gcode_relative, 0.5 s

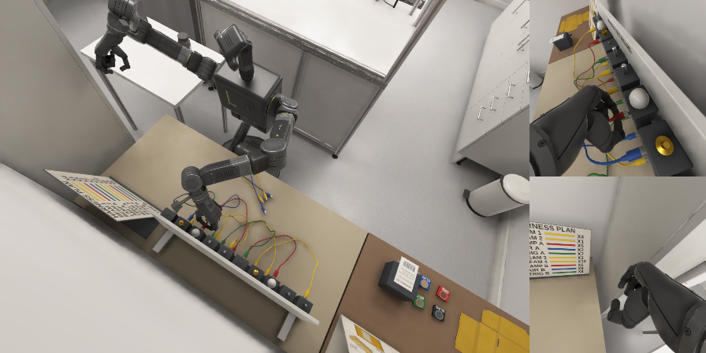R 424 -335 403, 16 23 -96, 82 -57 0, 13, tips 17 27 106, 17 66 108, 6 44 74, -10 40 66, -21 39 59. L 679 209 140, 34 -9 -93, 2 -99 11, 1, tips 16 -35 105, 18 -57 108, 6 -45 63, -10 -44 55, -22 -41 51. Base. Camera 819 459 1105, -42 -15 -89, -51 86 9

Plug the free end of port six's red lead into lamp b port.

T1 G91 G1 X-1.0 Y0.0 Z0.3 A0.0 B0.0 C0.0 S12.5
T2 G91 G1 X7.0 Y0.4 Z0.8 A0.1 B0.2 C-0.4 S0.0
T2 M100 (thumb) -0.1 -0.2 0.9
